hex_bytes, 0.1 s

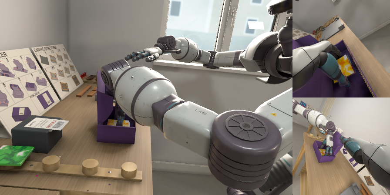R 5 190 1070, -27 91 -31, -59 -41 -69, 35, tips 73 128 92, 38 178 119, 6 190 125. L -74 356 815, -1 100 1, 7 1 -100, 108, tips 21 9 153, 30 -120 155, 5 -119 155. Base. Camera 1227, 3 28 96, 99 -10 0

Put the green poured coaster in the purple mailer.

800800800800800800B3B8008008008008008008008008008008008008008008001257FF7E67FE800800800800800800800800800
